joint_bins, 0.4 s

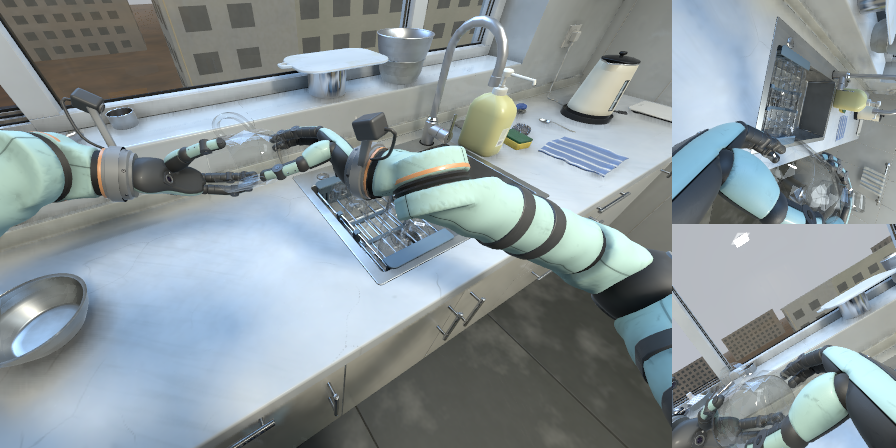R joints 77 43 -45 118 50 -51 140, 513 83 292, -1 98 -21, 100 2 3, 66, tips 13 0 105, 18 78 105, 3 79 105. L joints 53 77 -23 115 136 -48 132, 514 139 281, 7 -96 26, -45 20 87, 68, tips 14 -1 105, 16 -83 106, 3 -80 105. Torso joints 175. Base. Head 0 32. Camera 197 2 474, 72 0 -70, 0 -100 0

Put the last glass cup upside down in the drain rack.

129 127 128 127 128 127 128 143 129 140 128 127 120 128 128 125 128 129 128 128 128 128 128 129 168 127 131 129 128 126 128 128 127 128 128 128 128 128 128 128
